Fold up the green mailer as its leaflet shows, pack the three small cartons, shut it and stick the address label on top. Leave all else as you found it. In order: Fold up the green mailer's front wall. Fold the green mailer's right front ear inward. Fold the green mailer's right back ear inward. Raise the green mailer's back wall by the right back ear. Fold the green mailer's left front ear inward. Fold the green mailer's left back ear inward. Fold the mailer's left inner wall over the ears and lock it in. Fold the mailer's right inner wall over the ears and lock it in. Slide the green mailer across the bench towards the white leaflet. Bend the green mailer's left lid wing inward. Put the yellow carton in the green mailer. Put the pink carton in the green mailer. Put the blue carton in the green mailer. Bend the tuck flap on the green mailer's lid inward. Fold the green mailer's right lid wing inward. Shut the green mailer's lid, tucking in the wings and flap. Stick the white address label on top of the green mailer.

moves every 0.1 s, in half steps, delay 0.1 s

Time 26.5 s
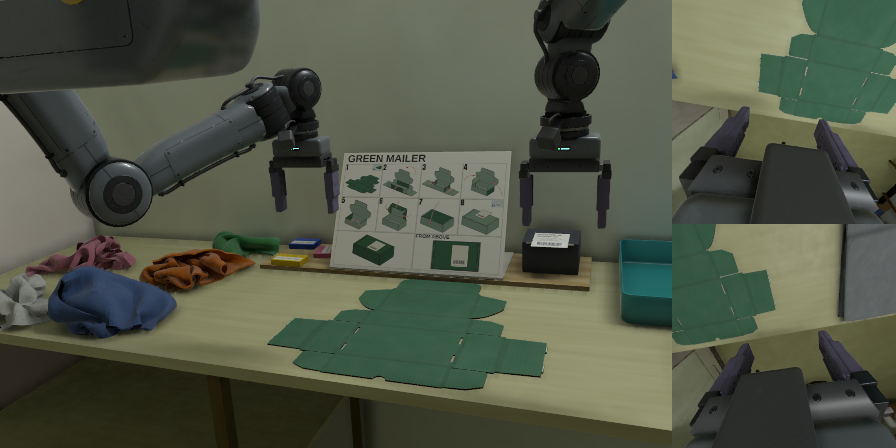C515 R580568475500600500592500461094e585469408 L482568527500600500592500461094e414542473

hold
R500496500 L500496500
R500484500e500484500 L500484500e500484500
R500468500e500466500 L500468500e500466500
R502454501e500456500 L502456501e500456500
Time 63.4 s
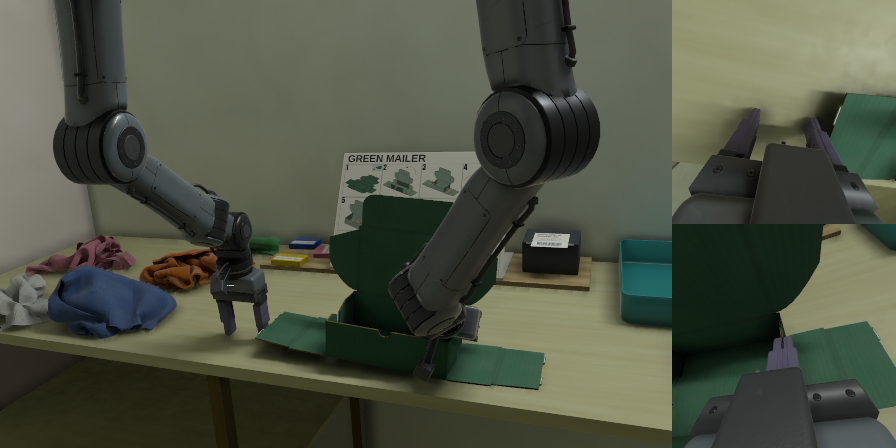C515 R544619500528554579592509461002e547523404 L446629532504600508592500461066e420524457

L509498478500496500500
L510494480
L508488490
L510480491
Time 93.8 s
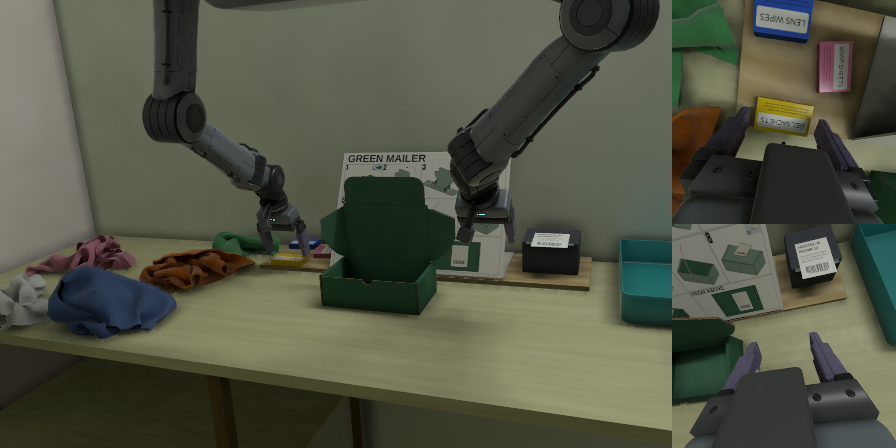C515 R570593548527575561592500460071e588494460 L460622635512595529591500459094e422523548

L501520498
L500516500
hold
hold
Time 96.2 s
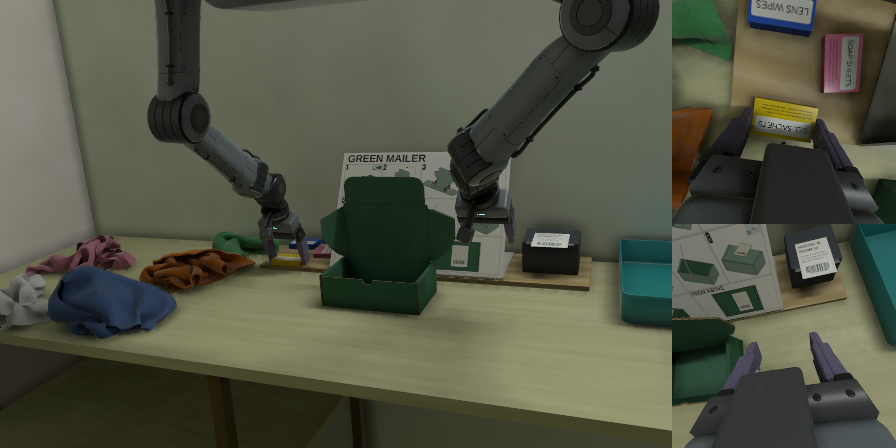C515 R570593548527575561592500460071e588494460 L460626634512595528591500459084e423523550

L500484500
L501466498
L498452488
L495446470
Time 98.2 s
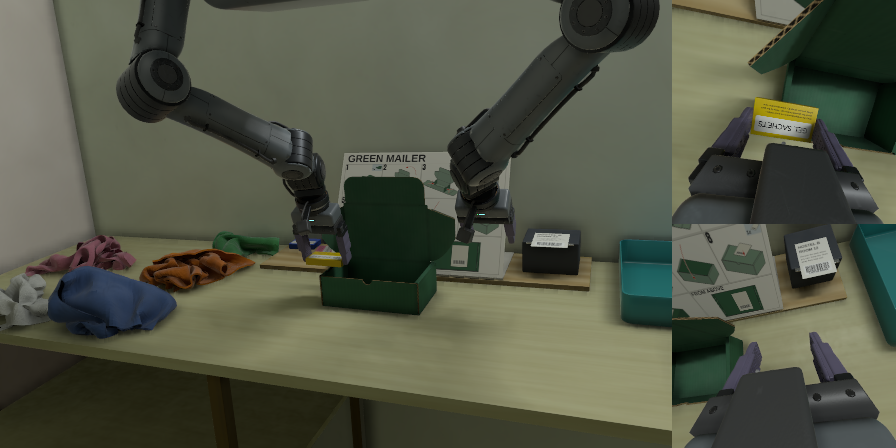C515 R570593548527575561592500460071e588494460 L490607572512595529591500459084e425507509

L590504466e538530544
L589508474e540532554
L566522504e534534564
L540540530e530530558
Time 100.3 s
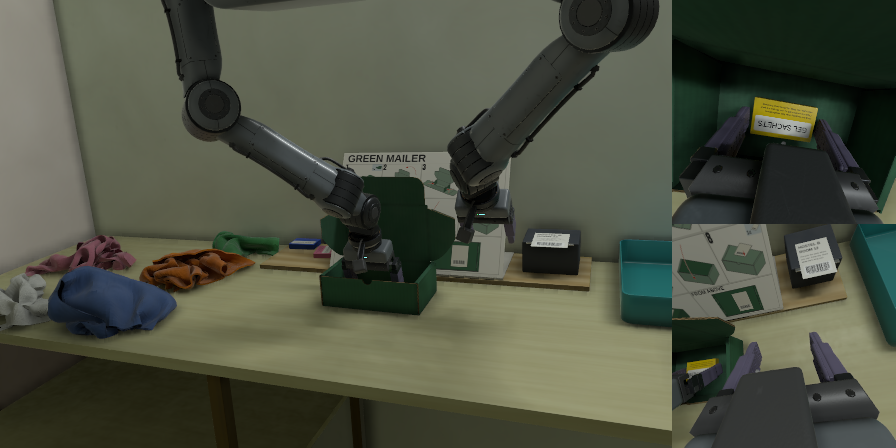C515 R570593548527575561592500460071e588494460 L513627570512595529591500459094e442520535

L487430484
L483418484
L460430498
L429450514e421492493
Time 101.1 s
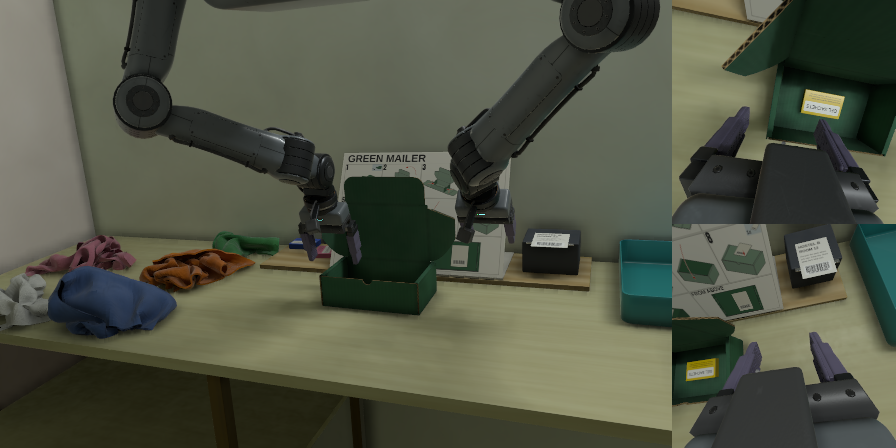C515 R570593548527575561592500460071e588494460 L488607574512595528592500460094e413516529

L390500545
L394502546502498501500
L407504561
L432506580
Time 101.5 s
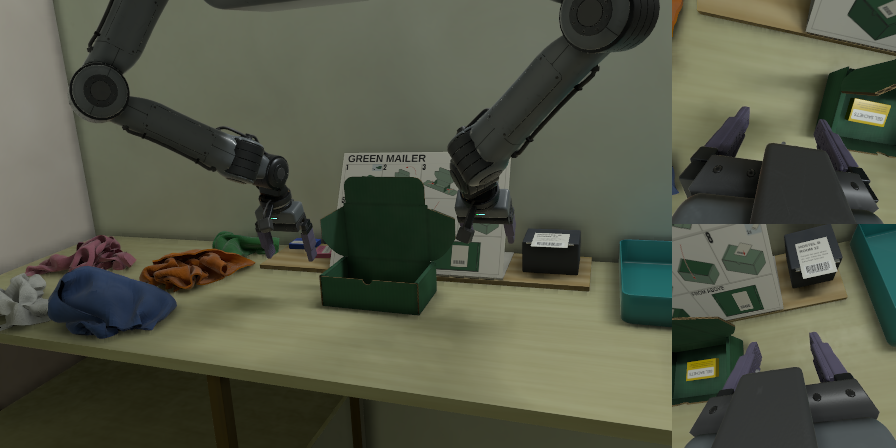C515 R570593548527575561592500460071e588494460 L464607584512595529592501461094e394509531

L476508598
L518512607500498500500
L540514612e551544560
L542512611
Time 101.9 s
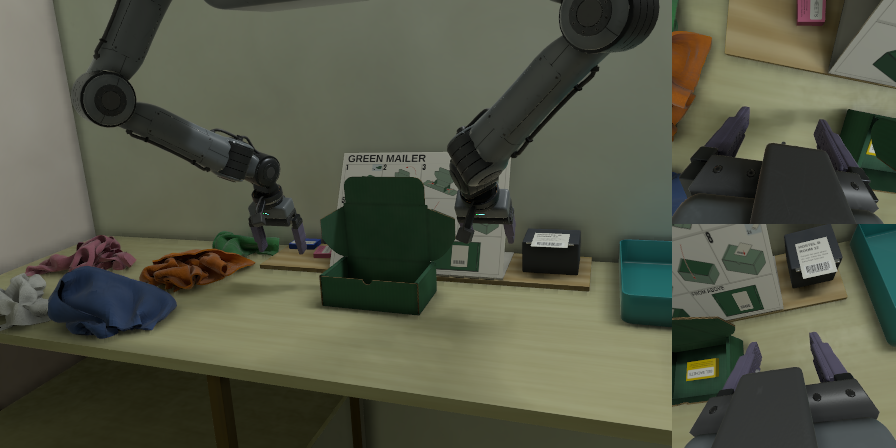C515 R570593548527575561592500460071e588494460 L462610606512595529592500462094e393511539

L540512610
L544512607498498499500
L543512609
L541512608
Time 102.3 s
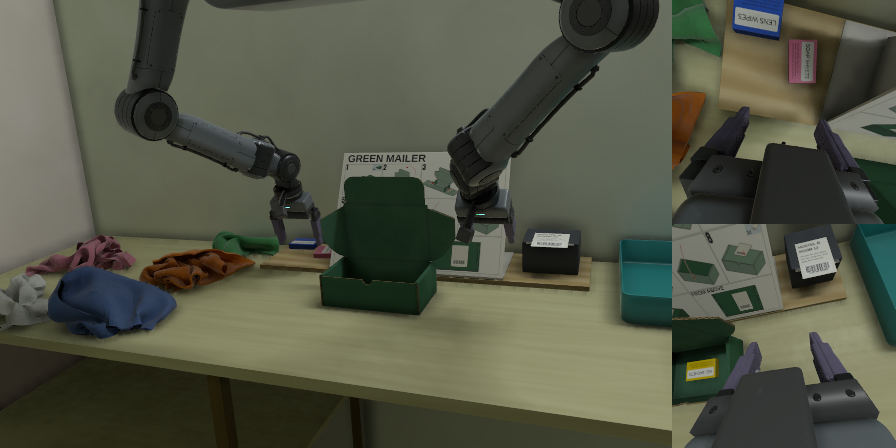C515 R570593548527575561592500460071e588494460 L471612631511595529593500463094e407520553

L536510591
L528506568
L513504536
hold
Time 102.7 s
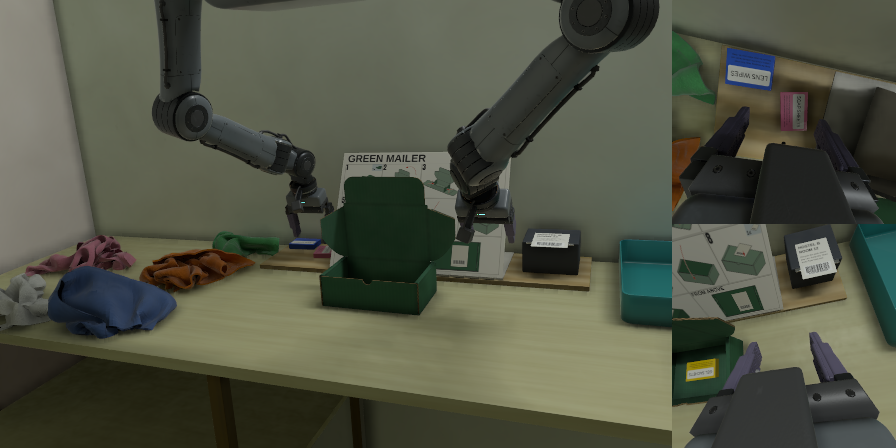C515 R570593548527575561592500460071e588494460 L478614649511595529593500463094e420523568

hold
hold
hold
L500500500
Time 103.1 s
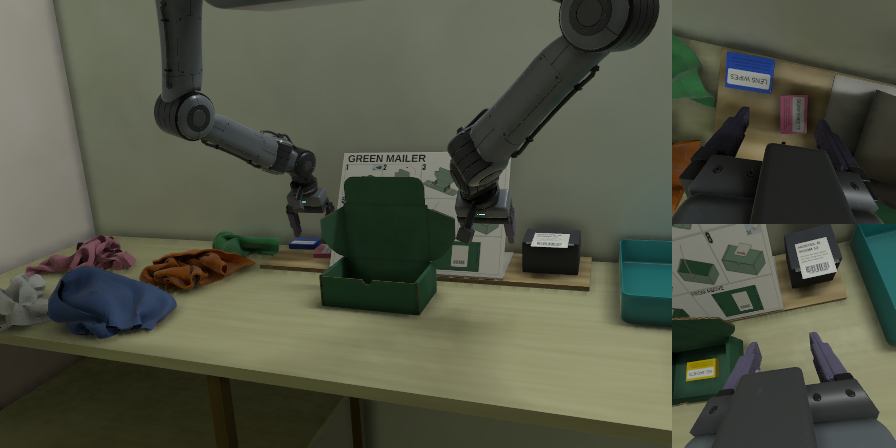C515 R570593548527575561592500460071e588494460 L478615649512595529593500463094e421523570

L503508499498494499484
L504520500494486500500
L509528499489482500500
L510528498487480499500
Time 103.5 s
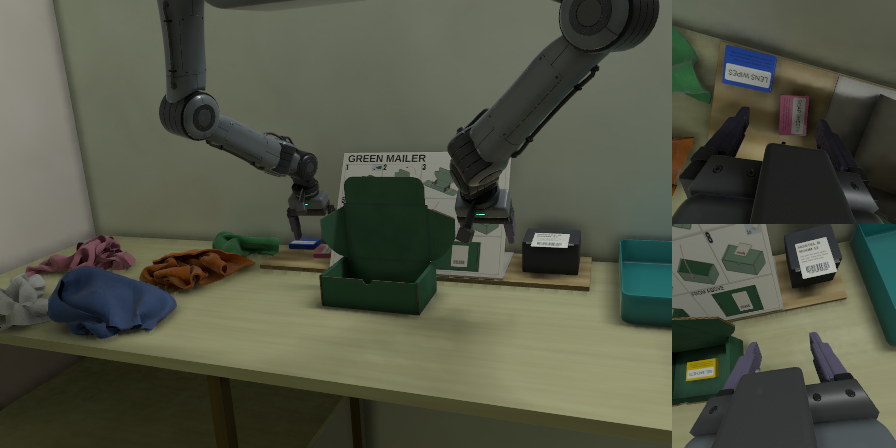C515 R570593548527575561592500460071e588494460 L479618649510596526595499469094e424523570

L508528497489482500500
L505526498493488501500
L504522500496494500500
L503520499
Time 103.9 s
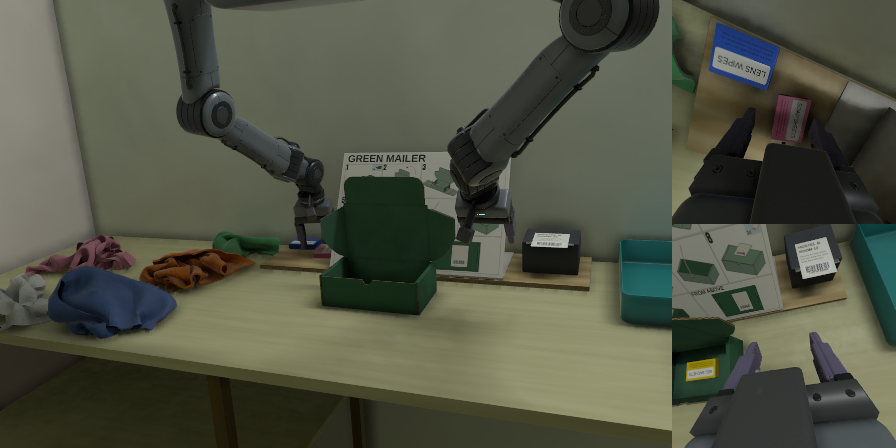C515 R570593548527575561592500460071e588494460 L480624649507598520598497480078e431523574

L501516498
hold
hold
hold
L500500500500500500497
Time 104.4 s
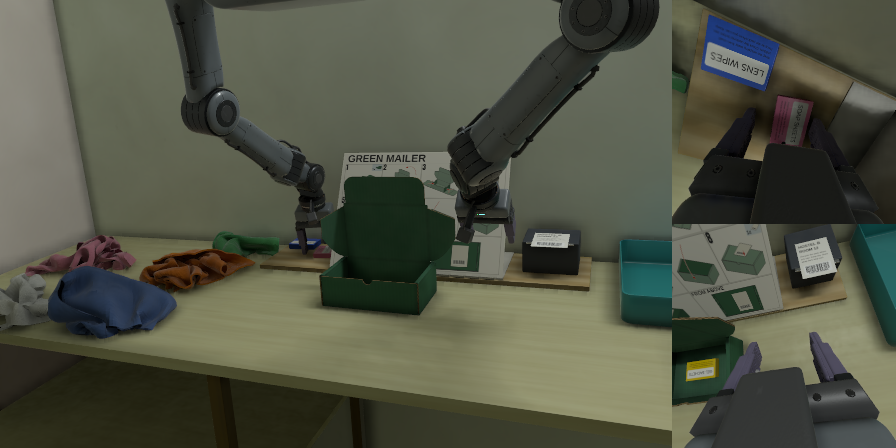C515 R570593548527575561592500460071e588494460 L481626649507598520598497481078e433523575

hold
L500500500
L500500500500500500497
hold
L500500500500500500497
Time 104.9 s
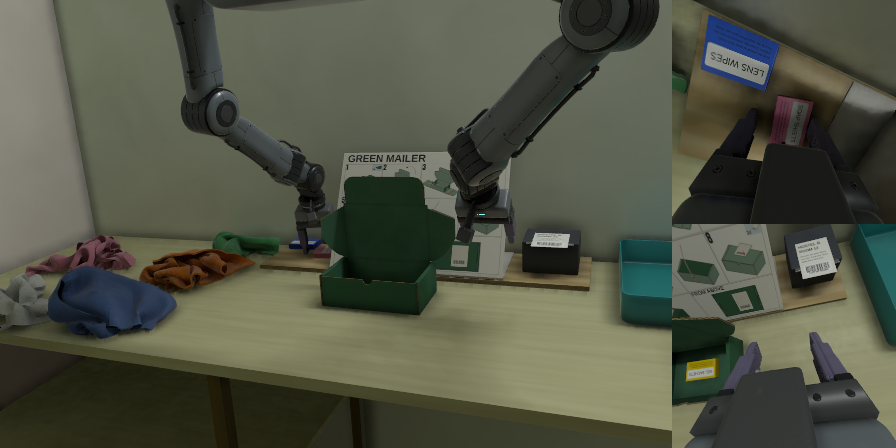C515 R570593548527575561592500460071e588494460 L481626649507598520598497481072e433523575

hold
L500500500500500500497
hold
L500500500500500500497
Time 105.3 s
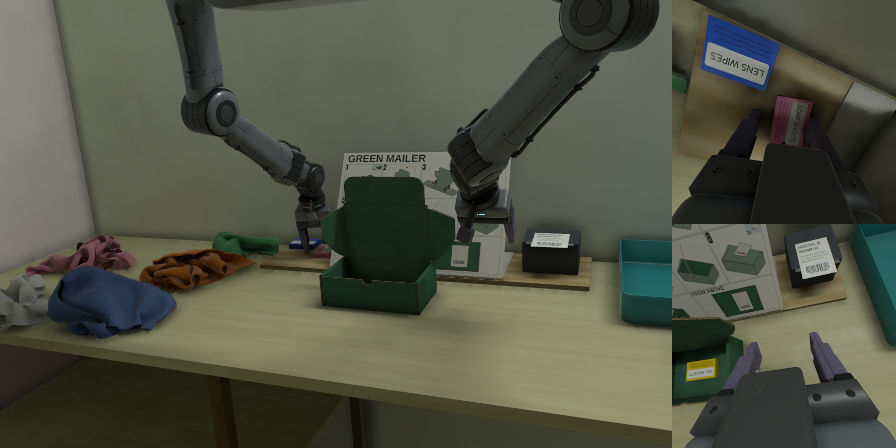C515 R570593548527575561592500460071e588494460 L481626649507598520598497481066e433523575

hold
L500500500500500500497
hold
L500500500500500500497
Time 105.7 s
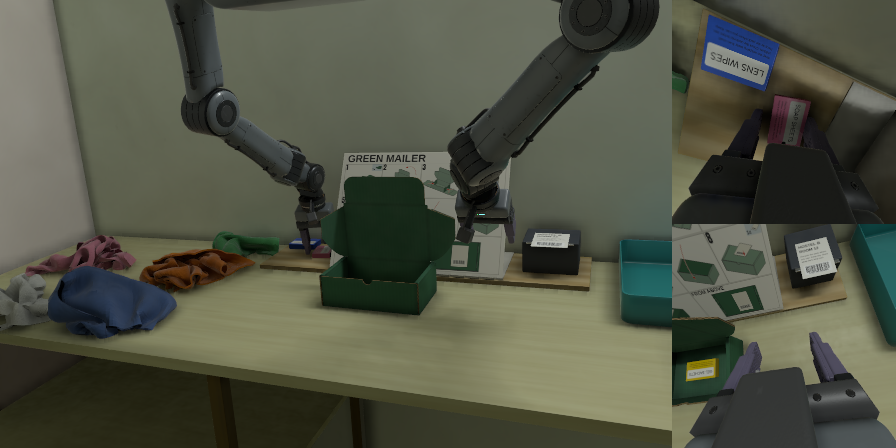C515 R570593548527575561592500460071e588494460 L481626649507598520598497481060e433523575

hold
L500500500500500500497
hold
L500500500500500500497
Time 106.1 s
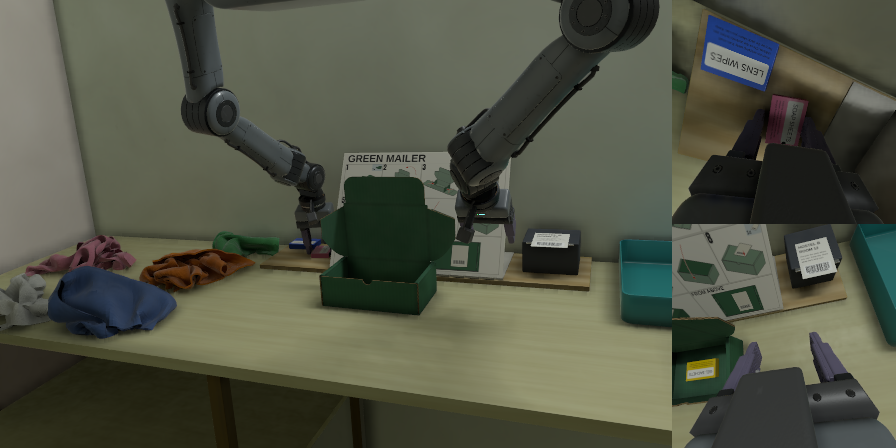C515 R570593548527575561592500460071e588494460 L481626649507598520598497481054e433523575

hold
L500500500500500500497
hold
L500500500500500500497
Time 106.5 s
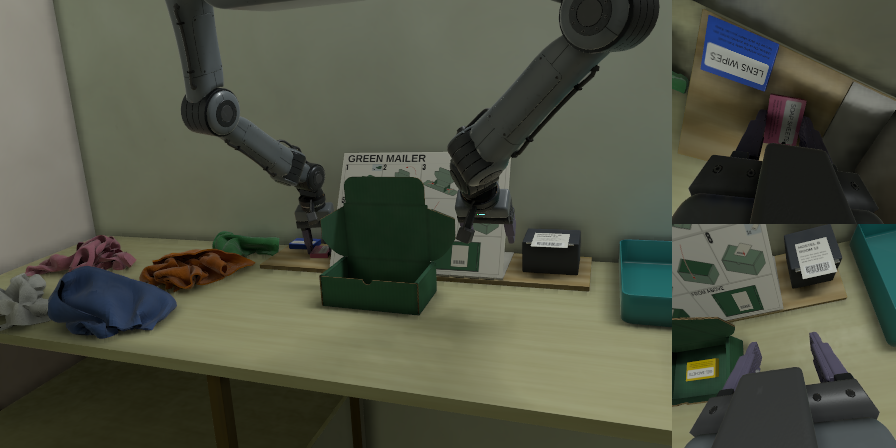C515 R570593548527575561592500460071e588494460 L481626649507598520598497480048e433523575

hold
hold
L498492499
L498476499
L493460495
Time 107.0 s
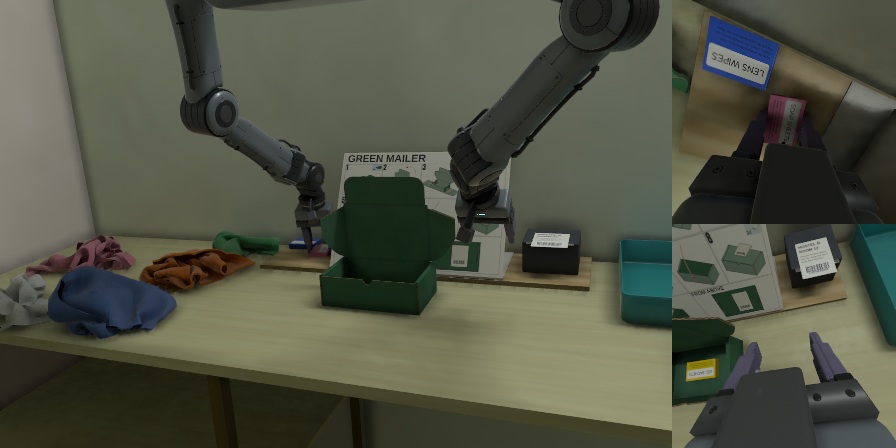C515 R570593548527575561592500460071e588494460 L481625648507598520598497480047e433523575

L487446484502500501500
L477452458502502501500
L467472428504504500500
L462486410504506500500
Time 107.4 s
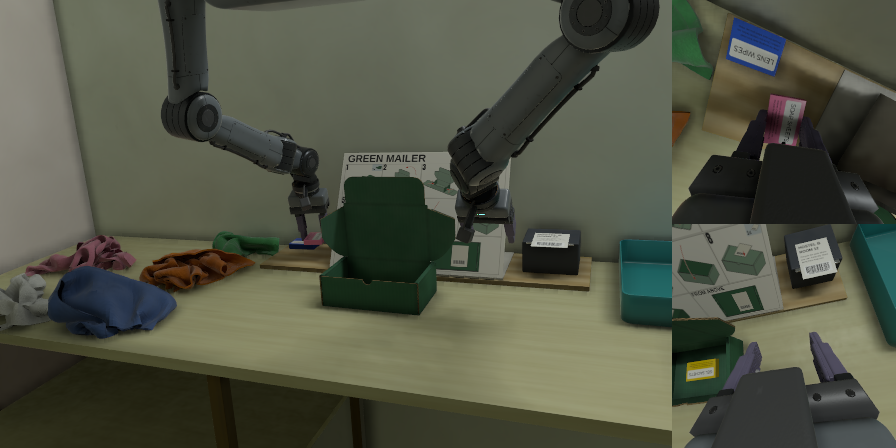C515 R570593549527575561592500460071e588494460 L477615642507597521598497480047e426524566

L460488405504506500500e425484431
L463488408506506500500
L461488408506506500500
L462488406504506500500
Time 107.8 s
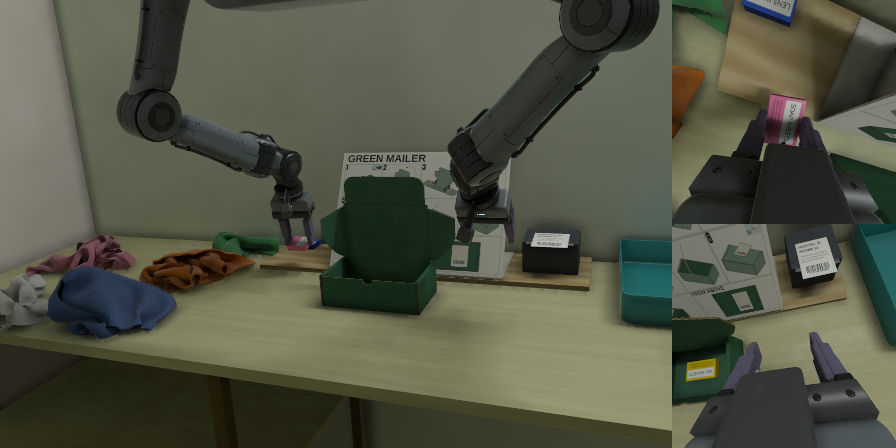C515 R570593548527575561592500460071e588494460 L468612621508596525597498475047e409520550

L461488408504506502500
L463488408504506502500
L465488407504504500500
L484490409504504500500
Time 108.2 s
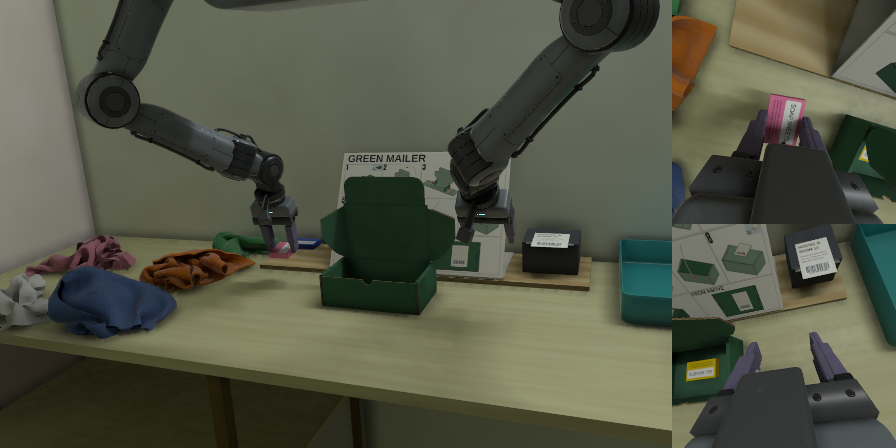C515 R570593548527575561592500460071e588494460 L460609601509596528596499471047e395512539

L518492412502506501500
L553496427499506502500
L577498446497506503500
L592500456495504502500
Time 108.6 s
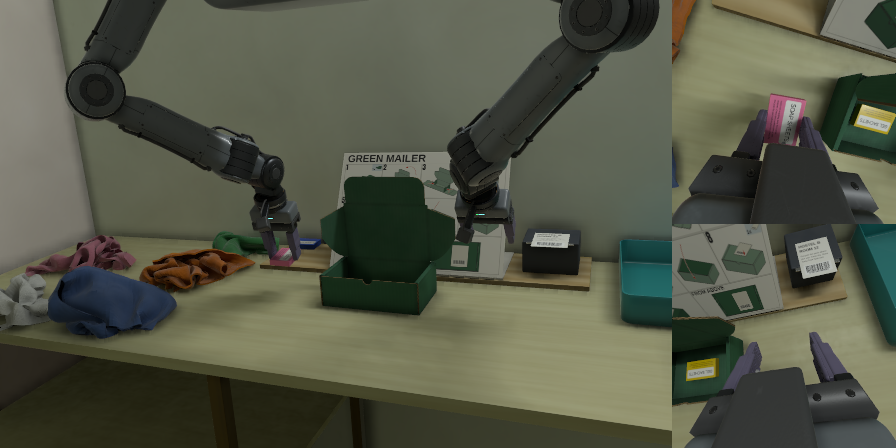C515 R570593548527575561592500460071e588494460 L466607583510596528594500467047e392508532

L595502460495504502500
L595500460495504502500
L594500462495504502500
L594500462495504502500e581524508
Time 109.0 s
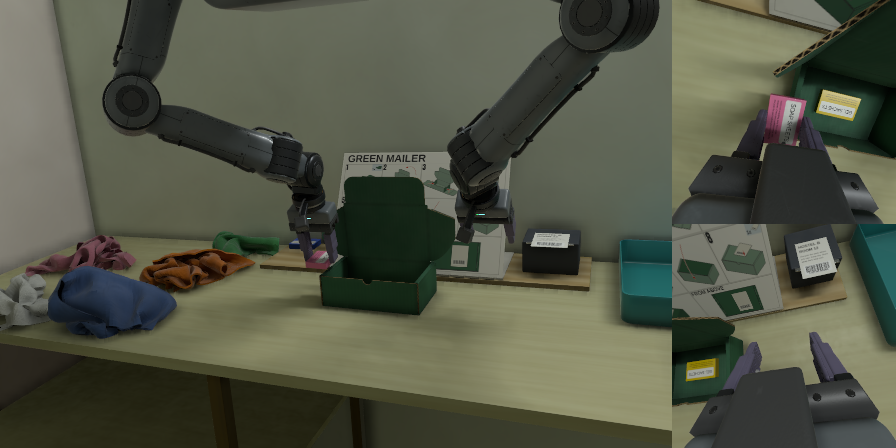C515 R570593548527575561592500460071e588494460 L487607574509597524593500464047e408515531

L595500460495504502500e583520509
L589506474495504502500
L575516497
L554532516
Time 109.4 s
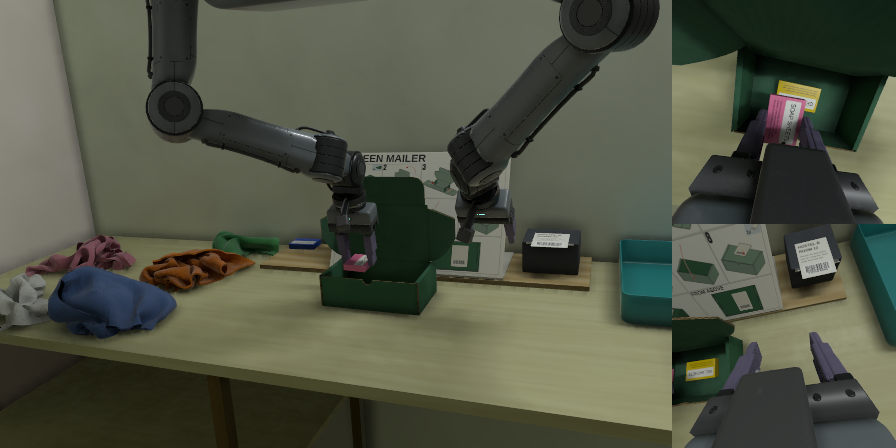C515 R570593548527575561592500460071e588494460 L507609567508598520592501461047e426519533

L528550521
L511558515
L503556508
L501544503
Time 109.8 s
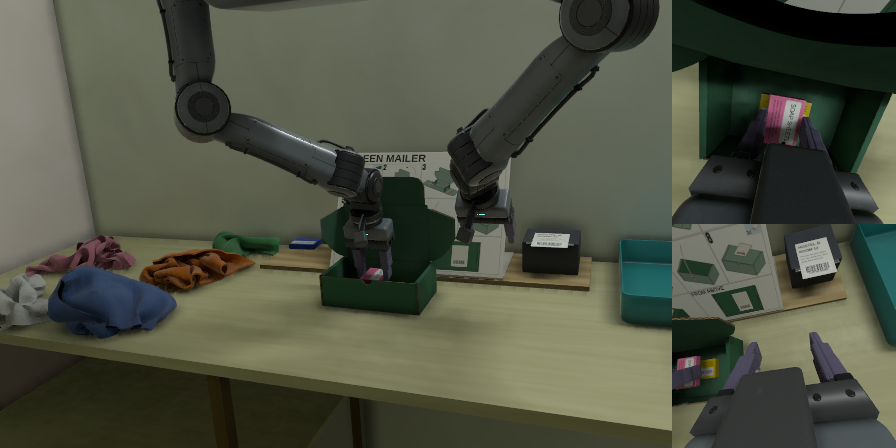C515 R570593548527575561592500460071e588494460 L513620571508598520592501461047e437521536

L500528500498502499500
L498514499
hold
hold
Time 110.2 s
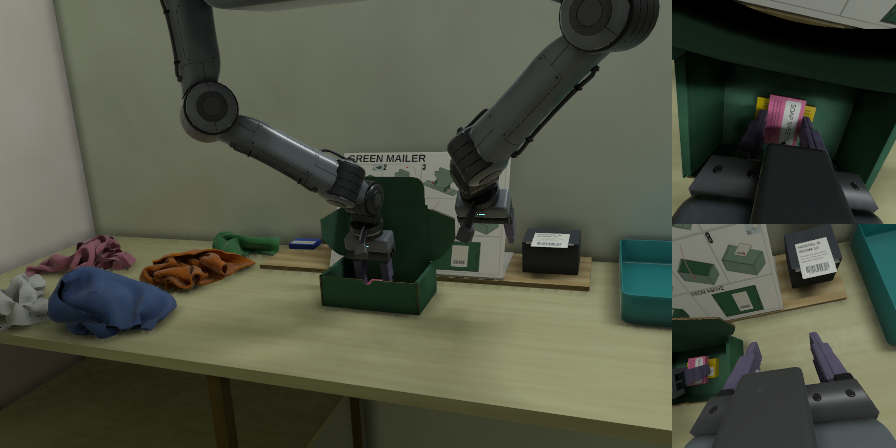C515 R570593548527575561592500460071e588494460 L513625571508598519592500460048e440521537

L500500500
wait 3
L500500500500500500540
L500500500500500500540
L500500500500500500540
L500500500500500500540
L500500500500500500540
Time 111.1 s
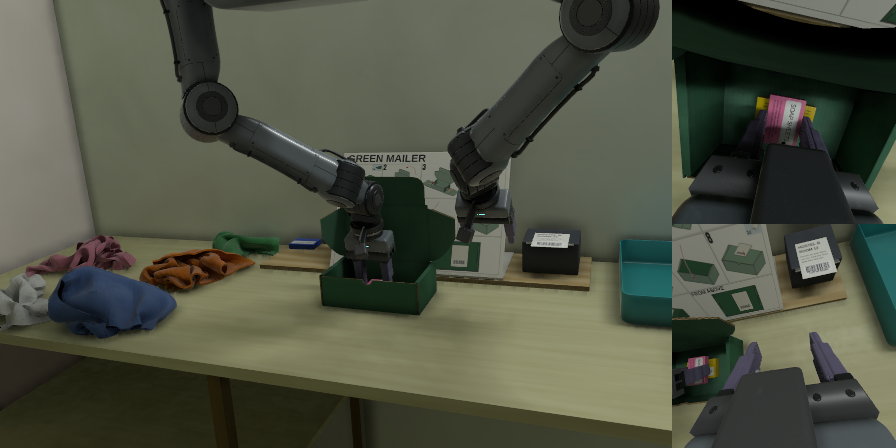C515 R570593548527575561592500460071e588494460 L513625571508598519592500460054e440521537

hold
hold
hold
L500498500
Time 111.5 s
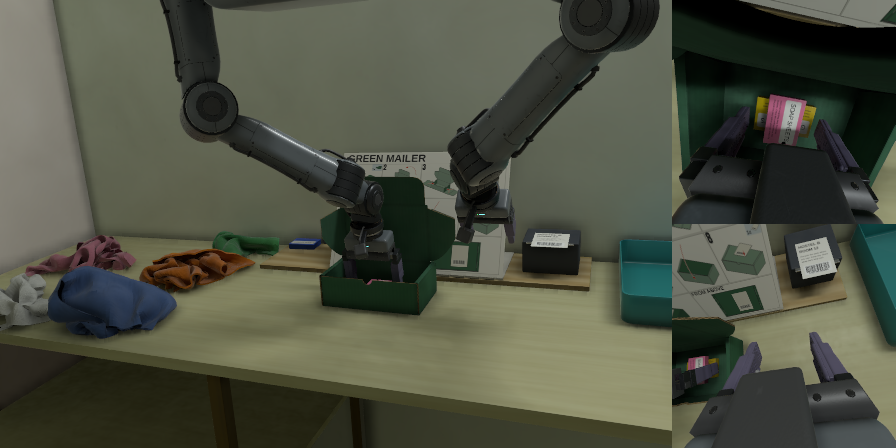C515 R570593548527575561592500460071e588494460 L513625571508598519592500460094e440521537

L496482494503500499500
L492460488508500497500
L484436482510500496500
L477420482513500495500
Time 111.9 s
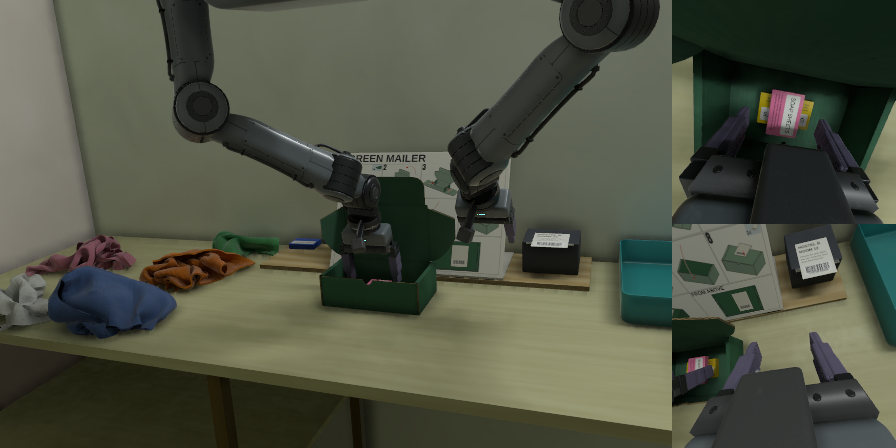C515 R570593548527575561592500460071e588494460 L511618569510597523592500460094e437520535

L449438498510498496500
L415470523
L392490539
L388498544502500501500e397478513
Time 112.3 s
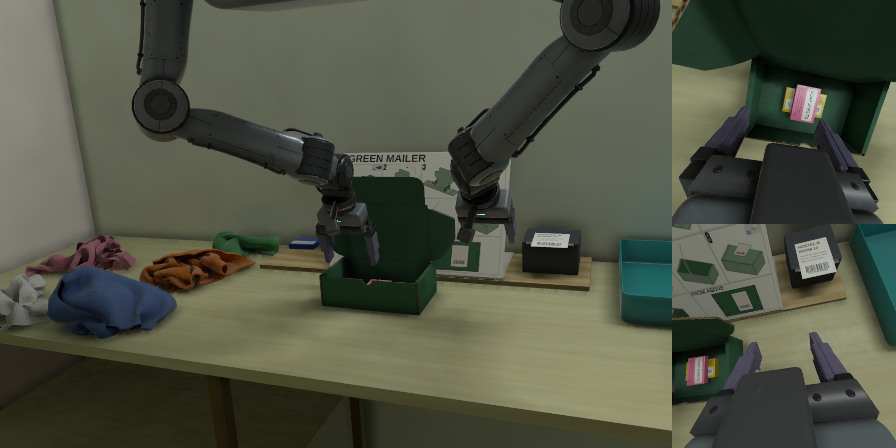C515 R570593548527575561592500460071e588494460 L498607571512595528592500461094e421518531

L389500542e401474515
L391500543500498500500e407468511
L390500545
L393502548
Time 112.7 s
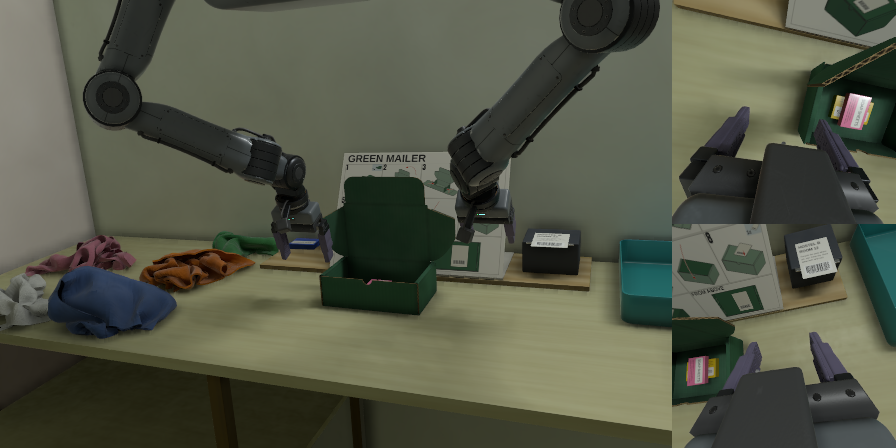C515 R570593548527575561592500460071e588494460 L473607580512595529592500462094e399512534

L414504566
L441506588
L477508605500498500500
L505510613
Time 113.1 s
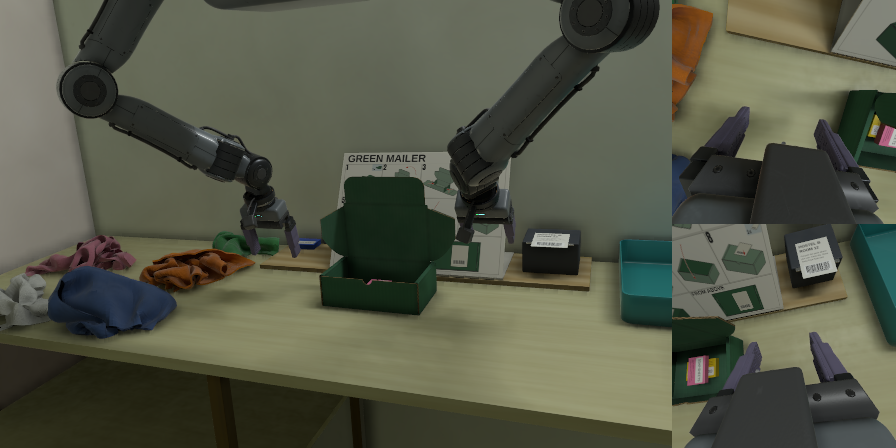C515 R570593548527575561592500460071e588494460 L456608597512595529592500462094e386507538

L519510614
L521510615
L518510616500498500500
L521510615
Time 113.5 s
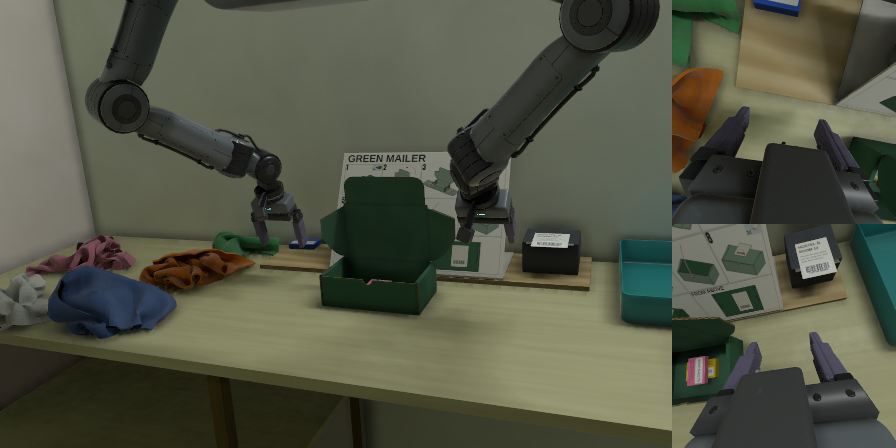C515 R570593548527575561592500460071e588494460 L459610619511595529593500462094e395515549

L523510616e554524577
L521510615
L521508615
L520508613500498500500
